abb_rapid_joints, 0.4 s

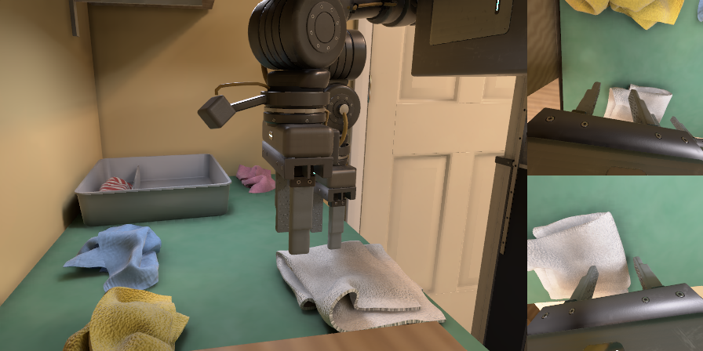R joints 83 -18 -117 78 -65 -1 1, 417 96 55, 0 0 -100, 11 -99 0, 63. L joints 93 37 -110 99 -71 -1 -27, 522 288 141, 1 0 -100, 2 -100 0, 51. Torso joints 782. Base. Camera 617 674 301, -16 -96 -24, -99 16 0
T_ROB_R: MoveAbsJ [83.1,-18.2,-116.8,77.6,-64.6,-1.2,1.0], vmax, fine, tool0;
T_ROB_R: g_MoveTo 63.2;
T_ROB_L: MoveAbsJ [92.5,37.3,-109.8,99.0,-71.5,-1.1,-27.4], vmax, fine, tool0;
T_ROB_L: g_MoveTo 50.8;
Set_torso [782.1];
Set_base [0.0,0.0,0.0];

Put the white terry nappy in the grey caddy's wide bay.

T_ROB_R: MoveAbsJ [78.9,-17.9,-115.3,74.3,-66.3,-4.4,-2.4], vmax, fine, tool0;
T_ROB_L: MoveAbsJ [92.6,37.3,-109.8,99.0,-71.6,-1.0,-27.4], vmax, fine, tool0;
Set_torso [780.8];
